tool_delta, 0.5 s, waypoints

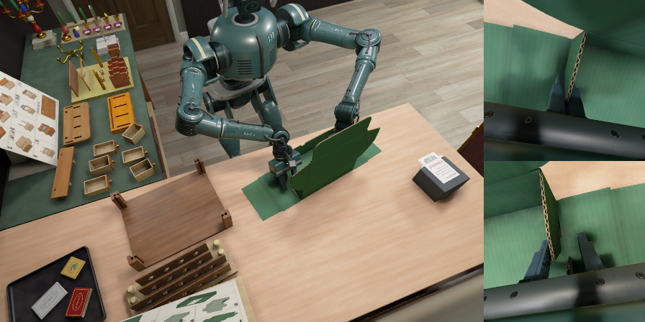R 134 949 552, 22 89 -40, -86 -2 -51, 39. L 349 946 671, 13 97 -21, -86 0 -50, 2. Base. Camera 968, -4 82 57, 100 5 0

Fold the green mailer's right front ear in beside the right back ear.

R504503510500500500478 L493499518501497501498 B500500500
